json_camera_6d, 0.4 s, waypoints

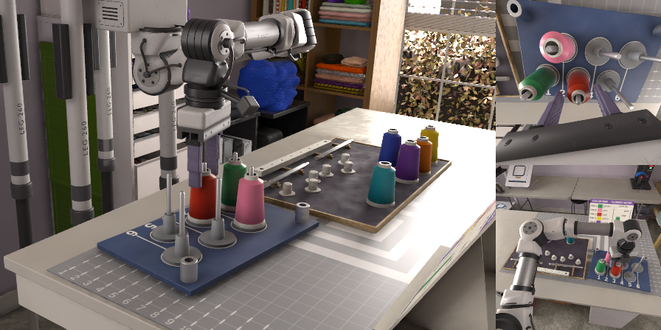R -75 15 990, -4 95 32, -35 29 -89, 57. Base. Camera 436, 4 -95 -32
{"arm": {"position": [-0.075, 0.015, 0.990], "rotation": [0.934, 0.153, -0.323, -0.355, 0.285, -0.890], "gripper": 0.057}, "base": [0.000, 0.000, 0.000]}

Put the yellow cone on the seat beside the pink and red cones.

{"arm": {"position": [-0.034, -0.052, 0.999], "rotation": [0.937, 0.144, -0.318, -0.347, 0.288, -0.893], "gripper": 0.057}, "base": [-0.001, 0.000, 0.000]}
